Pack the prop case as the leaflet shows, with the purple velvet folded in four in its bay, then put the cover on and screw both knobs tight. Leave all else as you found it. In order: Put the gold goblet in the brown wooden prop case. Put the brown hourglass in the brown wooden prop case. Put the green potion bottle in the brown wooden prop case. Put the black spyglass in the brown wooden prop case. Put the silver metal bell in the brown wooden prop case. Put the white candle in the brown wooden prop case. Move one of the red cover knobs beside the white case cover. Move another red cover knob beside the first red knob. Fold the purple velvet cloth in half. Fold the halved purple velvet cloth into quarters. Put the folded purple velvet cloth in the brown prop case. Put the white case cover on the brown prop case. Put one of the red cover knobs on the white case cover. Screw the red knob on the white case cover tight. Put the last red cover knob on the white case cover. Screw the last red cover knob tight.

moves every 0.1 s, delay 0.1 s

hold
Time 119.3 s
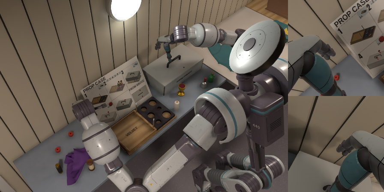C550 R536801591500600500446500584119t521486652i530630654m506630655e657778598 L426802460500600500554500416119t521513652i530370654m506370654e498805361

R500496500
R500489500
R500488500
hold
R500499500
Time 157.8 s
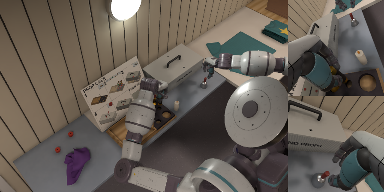C550 R609824569499600504481495598036t521530654i530586655m506587655e724754504 L530825513502600502454503411015t521460653i529424654m505425654e487815391

hold
hold
hold
hold
L499502500
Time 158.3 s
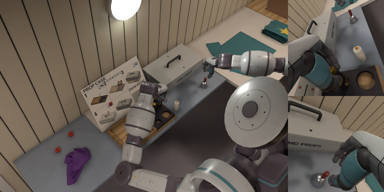C550 R609824569499600504481495598036t521530654i530586655m506587655e724754504 L530829513502600503454503411015t521460653i529424654m505425654e488817389

L499505501
L500506501
L500506500
L500505500
L500505500
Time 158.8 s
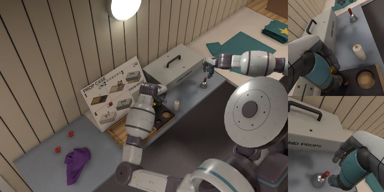C550 R609824569499600504481495598036t521530654i530586655m506587655e724754504 L530831514502600503455503411015t521460653i529424654m505425654e488818388

L500505500
L500506500
L500505500
L500505500
L500505500
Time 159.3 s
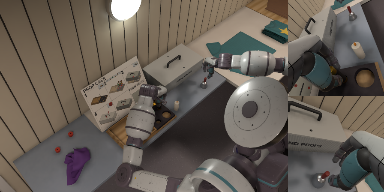C550 R609824569499600504481495598036t521530654i530586655m506587655e724754504 L530834514502600503455503411015t521460653i529424654m505425654e489819387

L500506500
L500506500
L500506500t500490497m501503499
L500506499
L500505499
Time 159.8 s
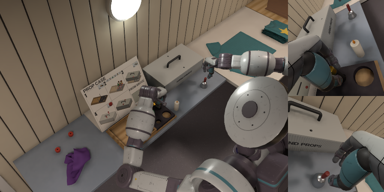C550 R609824569499600504481495598036t521530654i530586655m506587655e724754504 L530837514502600503455504411015t521460653i529424654m505425654e489821387

L501503500
L500500500
hold
hold
hold
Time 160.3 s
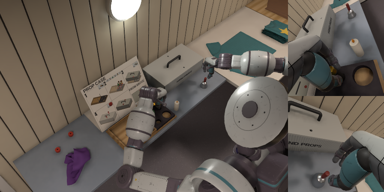C550 R609824569499600504481495598036t521530654i530586655m506587655e724754504 L530838513502600503455504411015t521460653i530424654m506425654e490821386

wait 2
Lt500494498i500504499m500502499
L500500500500501500500t500499500i500501500m500501500
Lt500501500i500499500m500499500
L500500500500500500500
Li500499500m500499500
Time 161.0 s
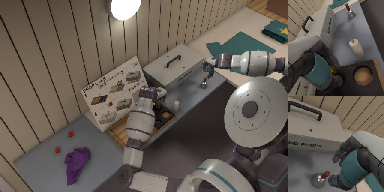C550 R609824569499600504481495598036t521530654i530586655m506587655e724754504 L530838513502600503454504411017t521462653i530423654m506424654e489821386

Lt500501500i500499500m500498500
Lt500504500i500496500m500496500
Lt500508500i500491500m500490500
Lt500508500
Lt500505500i500495500
R499502500t500504500i500498500m500497500
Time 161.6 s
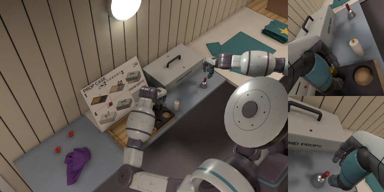C550 R609824569499600504481495598036t521530654i530586655m506587655e724754504 L530838513502600503454504411033t521468653i530415654m506415654e489821386

R496513499t500503500i500499500m500499500
R493524498t500506499i500497499m500498499
R494526499t500501500i500499500m500498500 L500500501
R497522500t500502500m500499500
R499520499t500504499i500498500m500498500
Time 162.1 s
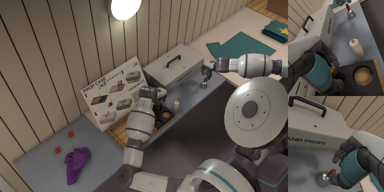C550 R607832569499600504481496598029t522535653i530584654m506584654e722758506 L530838513502600503454504411036t521470653i530414654m506414654e490821386

R500518499t500499500i500499500
R500511500i500498500
R500504500
Rt500499500
hold
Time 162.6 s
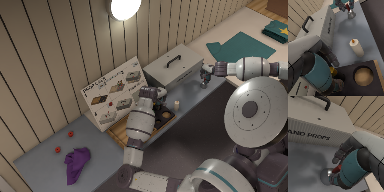C550 R607839569499600504481495598028t521534653i530582654m506582654e721760506 L530838514502600503454504411036t521470653i530414654m506414654e490821386

Rt500502500i500499500m500498500
Rt500505500i500496500m500495500
R500500501500501500500i500496500
R500500501500500500500t500505500i500495500m500495500
Rt500504500i500495500m500495500
Rt500504500i500495500m500495500
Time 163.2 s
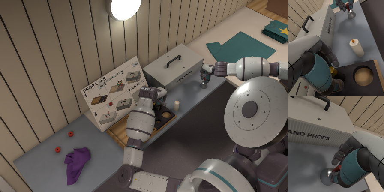C550 R607839569499600504481495598017t522539653i530577655m506577654e721760506 L530838514502600503454504411036t521470653i530414654m506414654e490821386

Rt500504500i500495500m500495500
Rt500504500i500495500m500495500
Rt500505500i500495500m500495500
Rt500499500i500495500m500500499
Ri500494500
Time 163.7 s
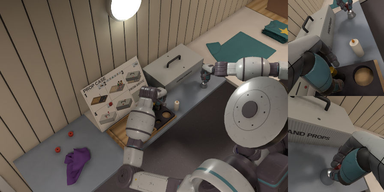C550 R607839569499600504481495598007t522543654i530570655m506571655e721760506 L530838513502600503454504411036t521470653i530414654m506414654e490821386

Rt500505498i500498499m500497499
Rt500511497i499497498m500495499
hold
hold
Rt500508498
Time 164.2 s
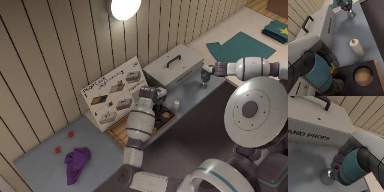C550 R607839569499600504481495598005t522544653i530568654m505571655e721760506 L530838514502600503454504411036t521470653i530414654m506414654e490821386

hold
hold
R495479495500501500500 L497478497500499500500t501504500i500496500m500496500
R488461488500502500500 L492460492500497500500t501505500i500495500m500495500
R475463475500504500500 L478465480500490500500
R463478463500506500500t500509497i500495498m501495498 L465486467499483500500t500502500
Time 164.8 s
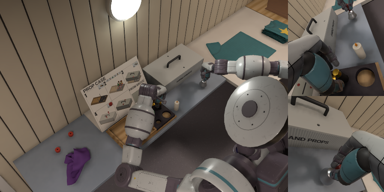C550 R605831567499600505483495598005t522545653i529568654m505571655e720759507 L528829512502600503456504410042t521473653i530411654m506410654e487818387

R455485459500507499500t500510497e462525522 L456498461499480500500
R453486458500507499500t500511497e454526524 L454500460500479500500
R454486458500507499500 L454501459500479500500
R456486458499508499500m500494498 L455500458499479500500
R455485458499508499500 L455499458499479500500
